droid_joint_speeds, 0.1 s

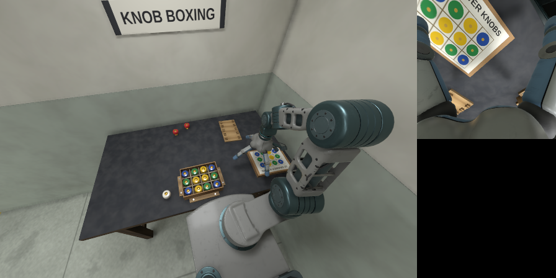R joints 86 -72 4 134 0 42 -99, 335 -233 94, 0 0 -100, 8 100 0, 160, tips 0 -121 139, 121 0 140, 0 122 139, -122 0 139. Torso joints 574. Base. Camera 13 140 741, 61 -19 -77, -30 -95 0

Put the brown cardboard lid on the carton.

[0.64, 0.00, 0.58, -0.59, 0.00, -0.02, -0.61, 0.00, 0.000, 0.000, 0.000, 0.000, 0.000, 0.000, 0.000, 0.000, 0.000, 0.000, 0.000, 0.000, 0.000, 0.000, 0.000, 0.00]
